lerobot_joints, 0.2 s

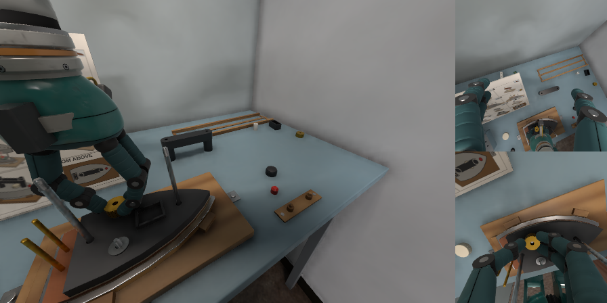R joints 128 11 -113 91 -60 49 -7, 350 118 68, 0 1 -100, 9 -100 -1, 16, tips 0 -17 145, 12 16 146, -12 16 147. L joints 115 69 -68 99 -88 88 -32, 539 182 402, 50 -6 -86, -1 -100 6, 126, tips 0 75 145, 12 -74 147, -12 -74 147. Torso joints 473. Base. Head -8 32. Camera 197 -12 227, 84 -12 -53, -14 -99 0
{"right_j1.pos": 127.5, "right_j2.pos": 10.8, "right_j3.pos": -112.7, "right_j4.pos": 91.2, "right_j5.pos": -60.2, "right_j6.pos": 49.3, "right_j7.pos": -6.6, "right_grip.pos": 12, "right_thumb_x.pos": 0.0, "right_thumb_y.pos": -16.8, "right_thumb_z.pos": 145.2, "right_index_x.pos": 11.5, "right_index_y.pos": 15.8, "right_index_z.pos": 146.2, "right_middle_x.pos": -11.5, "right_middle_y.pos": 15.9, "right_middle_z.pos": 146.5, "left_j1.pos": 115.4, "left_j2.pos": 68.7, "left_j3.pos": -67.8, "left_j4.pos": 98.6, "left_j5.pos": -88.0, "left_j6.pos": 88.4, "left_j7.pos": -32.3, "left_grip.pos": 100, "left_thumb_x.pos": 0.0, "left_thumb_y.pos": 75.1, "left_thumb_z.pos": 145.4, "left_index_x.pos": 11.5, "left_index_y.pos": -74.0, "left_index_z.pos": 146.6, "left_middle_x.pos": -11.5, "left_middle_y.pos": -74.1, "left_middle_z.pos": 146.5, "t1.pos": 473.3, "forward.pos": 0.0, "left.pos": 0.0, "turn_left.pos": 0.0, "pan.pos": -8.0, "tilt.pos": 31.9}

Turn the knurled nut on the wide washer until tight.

{"right_j1.pos": 132.1, "right_j2.pos": 9.1, "right_j3.pos": -117.0, "right_j4.pos": 91.3, "right_j5.pos": -53.6, "right_j6.pos": 45.2, "right_j7.pos": 17.4, "right_grip.pos": 0, "right_thumb_x.pos": 0.0, "right_thumb_y.pos": -9.5, "right_thumb_z.pos": 142.6, "right_index_x.pos": 11.5, "right_index_y.pos": 12.1, "right_index_z.pos": 145.0, "right_middle_x.pos": -11.5, "right_middle_y.pos": 11.1, "right_middle_z.pos": 145.1, "left_j1.pos": 115.9, "left_j2.pos": 68.9, "left_j3.pos": -67.6, "left_j4.pos": 98.7, "left_j5.pos": -88.0, "left_j6.pos": 88.7, "left_j7.pos": -32.2, "left_grip.pos": 100, "left_thumb_x.pos": 0.0, "left_thumb_y.pos": 75.1, "left_thumb_z.pos": 145.4, "left_index_x.pos": 11.5, "left_index_y.pos": -74.0, "left_index_z.pos": 146.5, "left_middle_x.pos": -11.5, "left_middle_y.pos": -74.1, "left_middle_z.pos": 146.5, "t1.pos": 471.9, "forward.pos": 0.0, "left.pos": -0.2, "turn_left.pos": 0.0, "pan.pos": -8.1, "tilt.pos": 31.8}
